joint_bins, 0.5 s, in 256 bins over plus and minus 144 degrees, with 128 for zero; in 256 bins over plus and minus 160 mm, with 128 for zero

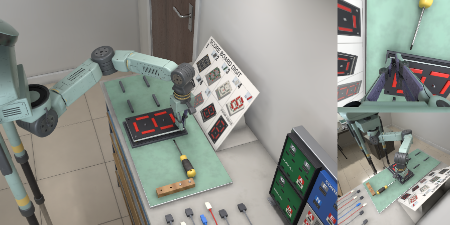R joints -38 98 81 92 82 99 25, 760 -80 68, 1 0 -100, -99 -16 -1, 8. Torso joints 618. Base. Camera 333 -1082 1115, 26 69 -67, 94 -34 0

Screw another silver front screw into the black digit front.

127 127 127 129 128 129 183 0 128 128 128 128
